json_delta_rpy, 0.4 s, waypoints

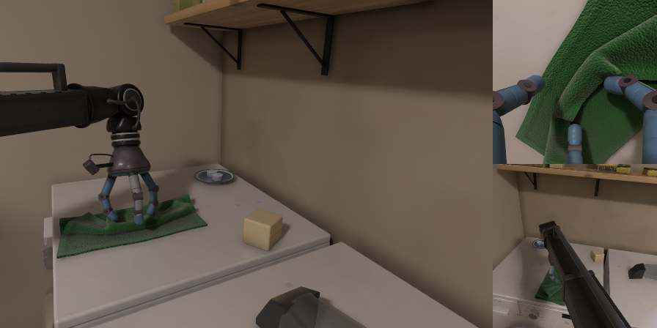R 426 -728 39, -27 0 -96, 96 -1 -27, 75, tips 0 -46 147, 39 23 147, -39 23 147. Camera -232 -607 362, 81 -50 -30, -51 -86 4

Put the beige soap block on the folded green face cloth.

{"arm": {"position": {"x": 27.8, "y": -0.3, "z": 12.0}, "rotation": {"roll": 0.0, "pitch": 8.4, "yaw": 0.0}, "grip": 0.80, "thumb": {"thumb_x": 0.0, "thumb_y": -18.9, "thumb_z": 0.0}, "index": {"index_x": 17.5, "index_y": 9.4, "index_z": 0.0}, "middle": {"middle_x": -17.4, "middle_y": 10.4, "middle_z": 0.0}}}
